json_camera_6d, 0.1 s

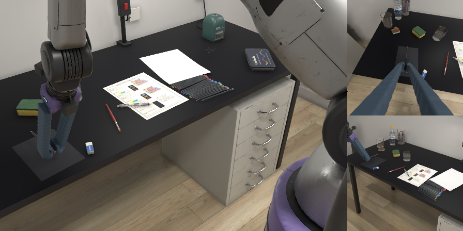R -361 93 1067, -34 51 79, 73 -38 56, 4. Camera 765, 0 -82 -58
{"arm": {"position": [-0.361, 0.093, 1.067], "rotation": [-0.589, -0.772, 0.239, 0.731, -0.383, 0.564], "gripper": 0.004}}

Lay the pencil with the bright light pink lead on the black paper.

{"arm": {"position": [-0.361, 0.093, 1.067], "rotation": [-0.589, -0.771, 0.240, 0.732, -0.384, 0.563], "gripper": 0.000}}
